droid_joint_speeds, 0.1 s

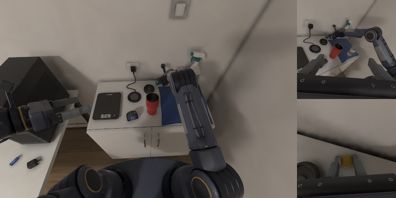R joints -14 77 -33 58 62 23 115, 749 -121 20, 57 23 -79, 37 -93 0, 31. L joints 27 -29 -9 129 49 77 100, 293 210 400, 54 -75 -38, -62 -66 43, 110. Torso joints 541. Camera 46 -3 746, 60 -3 -80, -5 -100 0

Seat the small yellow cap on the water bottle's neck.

[-0.19, -0.34, -0.12, 0.29, -0.09, 0.11, 0.11, 1.00, -0.16, 0.00, 0.27, 0.43, 0.27, -0.53, -0.31, 0.29, 0.001]
